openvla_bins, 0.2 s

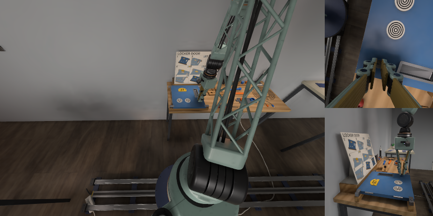R 333 -80 955, 0 64 77, -14 -76 63, 13. Base. Camera 774, 0 -64 -77

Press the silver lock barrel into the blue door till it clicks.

128 133 134 128 128 128 18 128 128 128
